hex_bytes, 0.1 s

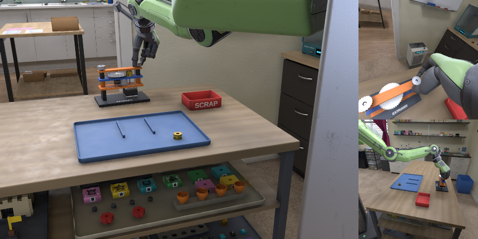R -137 257 1215, -32 95 3, 41 11 91, 14, tips 15 26 125, 15 67 126, 6 44 74, -10 40 66. Base. Camera 1245, 0 36 93, 100 1 0

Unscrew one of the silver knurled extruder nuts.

7FB8007F87E388E859FFF8068217F580E7D77EE8008008008007FF7F1800800800
